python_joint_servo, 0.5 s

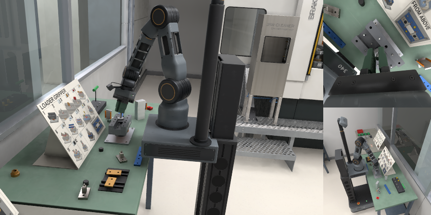R joints 33 8 145 43 36 -129, 321 -82 1005, 21 34 -91, 85 -52 0, 11. Torso joints 591. Base. Camera 72 1225 1516, 3 -94 -34, -100 -6 6
arm.servo_j([0.584, 0.142, 2.528, 0.757, 0.629, -2.258])
arm.gripper.move(0.011)
torso.move(0.591)
base.move(0.000, 0.000, 0.000)

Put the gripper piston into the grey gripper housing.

arm.servo_j([0.587, 0.189, 2.530, 0.806, 0.595, -2.320])
arm.gripper.move(0.000)
